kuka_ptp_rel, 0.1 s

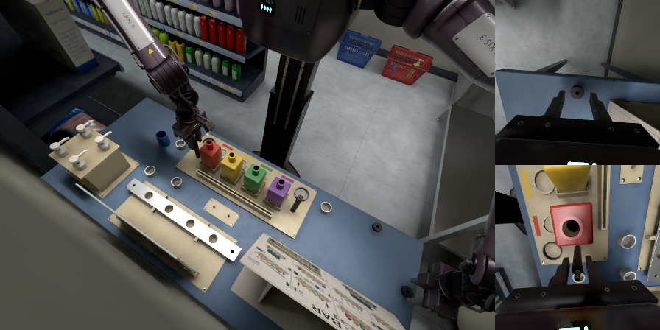R joints 85 41 -125 114 -55 -18 69, 341 -168 87, 0 0 -100, 100 0 0, 30. L joints 69 65 -123 49 -41 24 -3, 385 632 30, -1 0 -100, 100 -1 -1, 47. Torso joints 891. Base. Camera 677 227 719, -48 -25 -84, -53 85 4

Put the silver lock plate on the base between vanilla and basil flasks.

R: PTP_REL {A1 1.31, A2 0.75, A3 0.74, A4 1.53, A5 -1.56, A6 0.69, A7 0.92}
